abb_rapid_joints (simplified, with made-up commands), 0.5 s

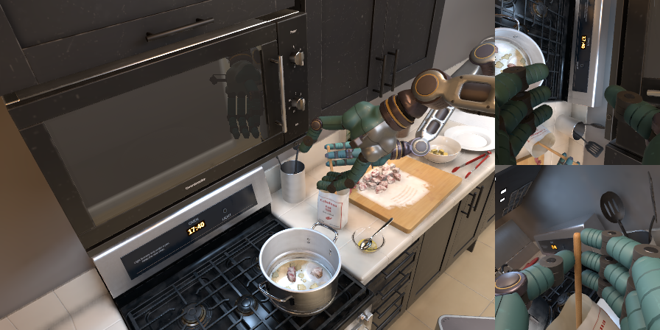R joints 65 58 45 117 -40 -52 84, 857 -377 297, 100 10 -2, 7 -83 -56, 6, tips 0 -18 231, 37 16 234, 0 17 234, -37 16 234. L joints 21 36 56 91 101 -45 28, 924 59 569, 73 -16 -67, 55 -44 71, 83, tips 0 57 232, 37 -55 234, 0 -54 234, -37 -55 235. Torso joints 279. Camera 945 901 1164, 18 -80 -57, -98 -14 -11
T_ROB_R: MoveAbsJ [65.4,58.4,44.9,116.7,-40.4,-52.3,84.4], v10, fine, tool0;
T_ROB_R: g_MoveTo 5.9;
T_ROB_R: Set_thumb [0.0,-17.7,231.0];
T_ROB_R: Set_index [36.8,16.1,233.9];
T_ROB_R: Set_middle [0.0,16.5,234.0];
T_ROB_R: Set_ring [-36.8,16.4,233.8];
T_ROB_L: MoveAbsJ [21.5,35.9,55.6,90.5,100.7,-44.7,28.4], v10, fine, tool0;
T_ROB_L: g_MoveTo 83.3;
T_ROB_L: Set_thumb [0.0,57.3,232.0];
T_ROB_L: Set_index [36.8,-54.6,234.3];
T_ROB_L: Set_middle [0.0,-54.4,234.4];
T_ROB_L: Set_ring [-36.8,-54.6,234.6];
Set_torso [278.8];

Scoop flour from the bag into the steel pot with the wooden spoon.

T_ROB_R: MoveAbsJ [70.2,59.5,49.5,112.4,-43.3,-43.4,100.9], v100, fine, tool0;
T_ROB_R: g_MoveTo 0.0;
T_ROB_R: Set_thumb [0.0,-2.3,224.5];
T_ROB_R: Set_index [36.9,8.3,230.8];
T_ROB_R: Set_middle [0.0,8.3,230.8];
T_ROB_R: Set_ring [-36.9,8.2,231.0];
T_ROB_L: g_MoveTo 84.4;
T_ROB_L: Set_thumb [0.0,57.1,232.0];
T_ROB_L: Set_index [36.9,-55.0,234.3];
T_ROB_L: Set_middle [0.0,-55.2,234.4];
T_ROB_L: Set_ring [-36.9,-55.1,234.6];
